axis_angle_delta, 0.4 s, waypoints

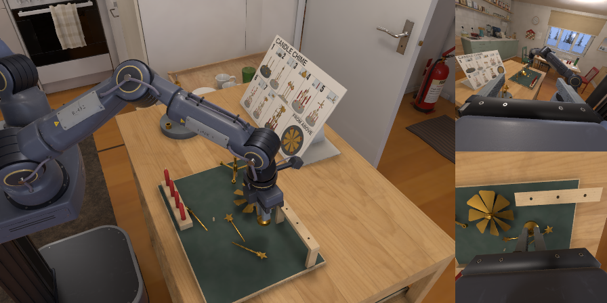R 574 -521 107, 9 -1 -100, 2 -100 1, 11. L 286 293 460, 35 -93 -10, -92 -36 12, 110. Base. Camera 259 -1010 827, 30 68 -66, 91 -42 -1

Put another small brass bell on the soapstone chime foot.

right position: -0.2 13.3 5.6; rotation: -0.03 0.02 1.00 11.3; gripper: 0.9
left position: 0.0 -0.1 0.0; rotation: 0.40 0.07 -0.92 0.2
base: 0.0 0.0 0.0
